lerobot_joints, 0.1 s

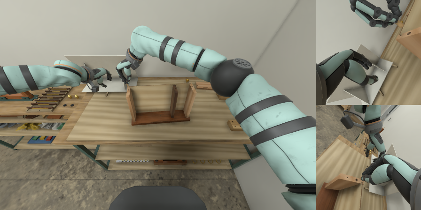R joints 102 16 -69 54 121 -70 7, 546 146 287, 0 1 -100, 34 94 1, 0, tips 13 33 105, 18 43 105, 3 45 106. L joints 94 80 -93 108 58 -39 66, 590 261 251, 37 3 -93, -87 35 -33, 30, tips 13 -18 104, 18 -60 106, 4 -60 106. Torso joints 291. Base. Head 0 42. Camera 118 2 580, 69 0 -73, 0 -100 0
{"right_j1.pos": 102.2, "right_j2.pos": 16.4, "right_j3.pos": -69.0, "right_j4.pos": 54.3, "right_j5.pos": 120.8, "right_j6.pos": -70.4, "right_j7.pos": 6.5, "right_grip.pos": 0, "right_thumb_x.pos": 13.5, "right_thumb_y.pos": 33.2, "right_thumb_z.pos": 104.7, "right_index_x.pos": 17.6, "right_index_y.pos": 43.2, "right_index_z.pos": 105.4, "right_middle_x.pos": 3.0, "right_middle_y.pos": 45.0, "right_middle_z.pos": 106.2, "left_j1.pos": 93.5, "left_j2.pos": 80.0, "left_j3.pos": -92.7, "left_j4.pos": 107.9, "left_j5.pos": 57.6, "left_j6.pos": -38.8, "left_j7.pos": 65.9, "left_grip.pos": 37, "left_thumb_x.pos": 12.9, "left_thumb_y.pos": -18.1, "left_thumb_z.pos": 104.4, "left_index_x.pos": 17.6, "left_index_y.pos": -60.2, "left_index_z.pos": 105.6, "left_middle_x.pos": 3.9, "left_middle_y.pos": -60.4, "left_middle_z.pos": 105.6, "t1.pos": 290.7, "forward.pos": 0.0, "left.pos": 0.0, "turn_left.pos": 0.0, "pan.pos": -0.1, "tilt.pos": 42.0}

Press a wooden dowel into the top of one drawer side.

{"right_j1.pos": 101.4, "right_j2.pos": 16.4, "right_j3.pos": -69.3, "right_j4.pos": 54.9, "right_j5.pos": 120.0, "right_j6.pos": -69.6, "right_j7.pos": 6.5, "right_grip.pos": 0, "right_thumb_x.pos": 13.0, "right_thumb_y.pos": 37.9, "right_thumb_z.pos": 103.3, "right_index_x.pos": 17.4, "right_index_y.pos": 41.1, "right_index_z.pos": 104.7, "right_middle_x.pos": 3.4, "right_middle_y.pos": 41.5, "right_middle_z.pos": 104.7, "left_j1.pos": 93.5, "left_j2.pos": 79.9, "left_j3.pos": -92.7, "left_j4.pos": 107.9, "left_j5.pos": 57.6, "left_j6.pos": -38.8, "left_j7.pos": 65.9, "left_grip.pos": 36, "left_thumb_x.pos": 12.2, "left_thumb_y.pos": -18.1, "left_thumb_z.pos": 105.1, "left_index_x.pos": 17.6, "left_index_y.pos": -60.4, "left_index_z.pos": 105.6, "left_middle_x.pos": 3.9, "left_middle_y.pos": -60.6, "left_middle_z.pos": 105.7, "t1.pos": 290.7, "forward.pos": 0.1, "left.pos": 0.0, "turn_left.pos": 0.0, "pan.pos": -0.1, "tilt.pos": 42.0}
